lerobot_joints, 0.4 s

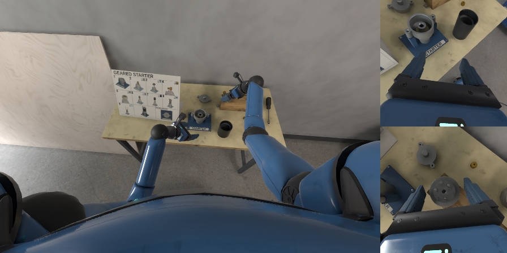R joints 17 39 60 30 -81 121, 723 -301 113, 43 39 -82, 67 -74 0, 90. L joints -21 -3 119 28 -76 145, 463 -40 132, 38 -63 -67, -86 -52 0, 80. Torso joints 700. Base. Camera 97 -5 790, 51 -4 -86, -7 -100 0
{"right_j1.pos": 17.3, "right_j2.pos": 38.6, "right_j3.pos": 60.4, "right_j4.pos": 30.0, "right_j5.pos": -80.7, "right_j6.pos": 120.7, "right_grip.pos": 96, "left_j1.pos": -21.0, "left_j2.pos": -3.2, "left_j3.pos": 118.6, "left_j4.pos": 27.8, "left_j5.pos": -76.1, "left_j6.pos": 145.1, "left_grip.pos": 85, "t1.pos": 699.9, "forward.pos": 0.0, "left.pos": 0.0, "turn_left.pos": 0.0}

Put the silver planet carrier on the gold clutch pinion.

{"right_j1.pos": 17.3, "right_j2.pos": 38.6, "right_j3.pos": 60.3, "right_j4.pos": 30.0, "right_j5.pos": -80.8, "right_j6.pos": 120.7, "right_grip.pos": 53, "left_j1.pos": -21.0, "left_j2.pos": -3.3, "left_j3.pos": 118.6, "left_j4.pos": 27.8, "left_j5.pos": -76.1, "left_j6.pos": 145.2, "left_grip.pos": 85, "t1.pos": 699.9, "forward.pos": 0.0, "left.pos": 0.0, "turn_left.pos": 0.0}
